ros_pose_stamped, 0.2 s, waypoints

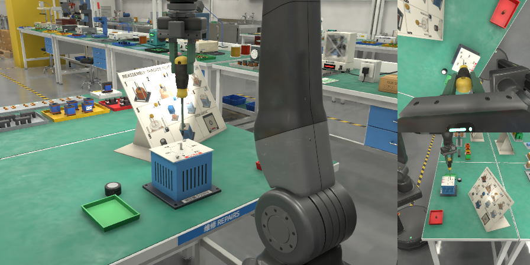R 368 -336 316, 0 0 -100, -100 9 0, 31. Base. Camera 86 553 469, 25 -91 -32, -96 -26 1
pose: {position: {x: 0.3678, y: -0.3363, z: 0.3158}, orientation: {x: -0.675, y: 0.738, z: -0.001, w: 0.000}}
gripper: {position: 0.0309}
base: {forward: 0.0000, left: 0.0000, turn_left: 0.000}

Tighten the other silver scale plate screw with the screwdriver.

pose: {position: {x: 0.3662, y: -0.3251, z: 0.3152}, orientation: {x: -0.831, y: 0.557, z: 0.000, w: 0.001}}
gripper: {position: 0.0214}
base: {forward: 0.0001, left: -0.0001, turn_left: 0.000}
